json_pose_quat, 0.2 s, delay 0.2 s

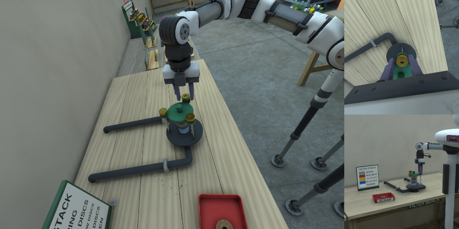R 752 93 179, 0 0 -100, -100 3 0, 37. Base. Camera 673 526 534, 23 -68 -70, -97 -14 -19
{"arm": {"position": [0.752, 0.093, 0.179], "rotation": [0.001, -0.696, 0.718, -0.001], "gripper": 0.037}, "base": [0.000, 0.000, 0.000]}

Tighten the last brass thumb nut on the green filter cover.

{"arm": {"position": [0.751, 0.093, 0.180], "rotation": [0.002, -0.824, 0.566, 0.000]}}
